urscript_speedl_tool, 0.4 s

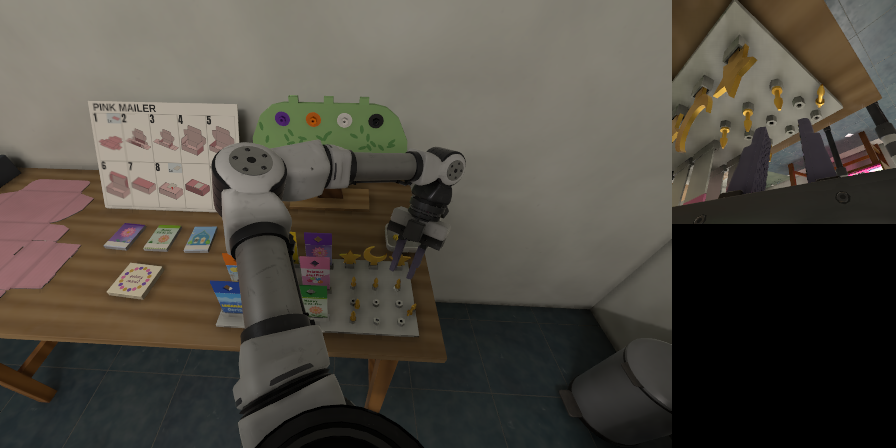R 142 500 382, -27 86 -43, 84 -1 -55, 28. Base. Camera 1341, 0 69 72, 100 0 0

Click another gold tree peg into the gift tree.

speedl(in_tool([0.008, -0.001, 0.017, 0.01, 0.01, 0.01]), a=5)
rq_move(190)
set_base([0.000, 0.000, 0.000])
